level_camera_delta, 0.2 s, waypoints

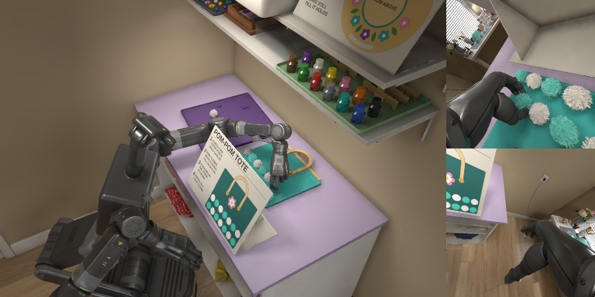R -158 1017 619, 0 100 0, 100 0 -6, 96, tips 15 -12 123, 21 106 124, 4 106 125, -13 107 122, -28 104 102. L 184 1215 1088, 1 100 -1, 12 1 99, 28, tips 12 -26 124, 24 -68 125, 6 -69 125, -10 -43 56, -22 -42 51. Base. Camera 2060, -2 68 73, 100 3 0

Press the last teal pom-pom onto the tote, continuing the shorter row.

R502500500 L501494501501500501485t506466487i497516495m500517494r500501500l500500500 B500500500
